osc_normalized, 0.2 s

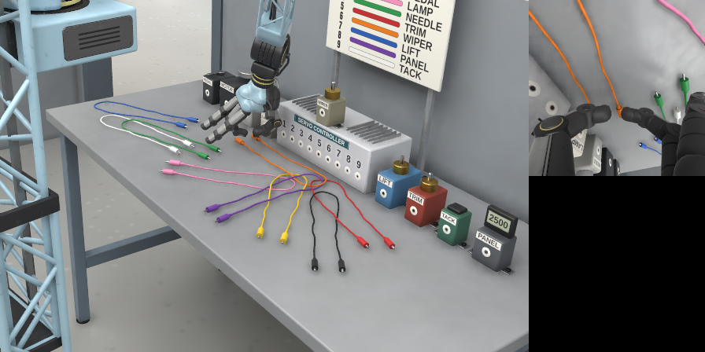R 741 151 45, 4 27 -96, -88 47 9, 14, tips 0 -21 157, 30 120 161, 0 16 159, -30 120 161. Camera -596 -1159 866, 65 61 -45, 70 -72 4

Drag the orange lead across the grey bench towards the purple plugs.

[0.006, 0.009, -0.116, 0.004, -0.004, -0.235, 0.79, 0.000, 0.000, 0.000, 0.000, 0.000, 0.000, 0.000, 0.000, 0.000, 0.000, 0.000, 0.000]
